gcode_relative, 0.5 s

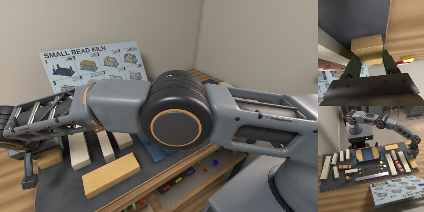R 547 507 49, 50 0 -87, 1 100 0, 56. Base. Camera 109 361 410, 70 -43 -57, -53 -85 -1

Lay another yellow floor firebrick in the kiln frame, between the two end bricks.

G91 G1 X-3.7 Y-19.2 Z73.0 A3.1 B2.9 C-7.1 S42.2
